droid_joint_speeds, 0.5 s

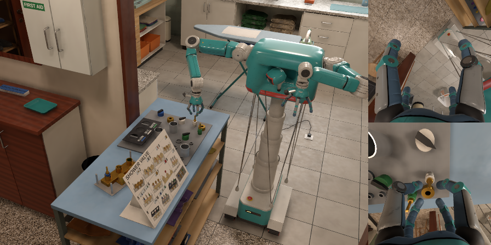R joints -3 93 -32 123 72 -60 -92, 257 -476 116, 1 -1 -100, -62 79 -1, 40, tips 0 -27 123, 26 0 123, 0 27 123, -27 0 123. L joints 87 49 -59 109 -79 102 -10, 396 140 391, 0 0 -100, 0 -100 0, 126, tips 0 73 123, 73 0 123, 0 -73 123, -73 0 123. Torso joints 564. Base. Camera 2109 223 1348, -77 -32 -55, -40 92 2

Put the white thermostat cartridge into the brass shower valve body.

[0.09, -0.22, -0.21, -0.16, -0.20, 0.02, -0.92, 0.68, 0.000, 0.000, 0.000, 0.000, 0.000, 0.000, 0.000, 0.000, 0.000, 0.000, 0.000, 0.000, 0.00, 0.00, 0.00, 0.00, 0.00, 0.00, 0.00, 0.00, 0.000, 0.000, 0.000, 0.000, 0.000, 0.000, 0.000, 0.000, 0.000, 0.000, 0.000, 0.000, 0.000, 0.000, 0.000, 0.000]
